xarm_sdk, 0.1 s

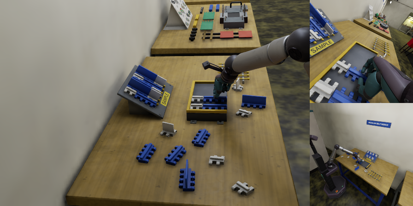R 529 -400 63, 28 -1 -96, 7 -100 3, 7, tips 17 31 106, 18 63 108, 6 43 74, -10 39 64, -21 39 59. Base. Camera 471 1023 766, 20 -87 -45, -98 -18 -8
arm.set_servo_cartesian([528.9, -399.8, 62.9, 178.2, -16.2, 4.4])
arm.set_gripper_position(62)
arm.move_thumb(17.3, 31.3, 106.3)
arm.move_index(17.6, 63.1, 108.3)
arm.move_middle(5.9, 43.5, 73.6)
arm.move_ring(-9.6, 39.4, 64.1)
arm.move_little(-21.1, 38.9, 58.5)
base.move(0.0, 0.0, 0.0)

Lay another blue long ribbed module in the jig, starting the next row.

arm.set_servo_cartesian([545.7, -350.4, 71.2, 178.6, -15.5, 13.3])
arm.set_gripper_position(65)
arm.move_thumb(17.2, 31.2, 106.3)
arm.move_index(17.5, 62.7, 108.1)
arm.move_middle(5.8, 43.7, 74.0)
arm.move_ring(-9.6, 39.4, 65.3)
arm.move_little(-21.1, 38.8, 59.7)
base.move(0.0, -0.1, 0.0)
